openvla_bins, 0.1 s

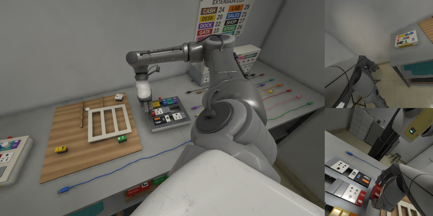R -75 -2 731, -1 69 72, 16 71 -68, 41, tips 14 21 134, 26 78 135, 7 78 135, -11 46 60. L -622 453 20, 0 70 72, 79 44 -42, 104, tips 9 10 133, 25 -112 135, 6 -113 135, -11 -113 131. Base. Head -52 46. Camera 640, 0 -69 -72

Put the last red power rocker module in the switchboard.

146 124 134 128 126 126 64 128 128 128 128 128 128 128 128 128 128 128 128 128 128 128 128 128 128 255 128 128 128 128 128 128 128 128 128 128 128 128 128 128 128 128 128
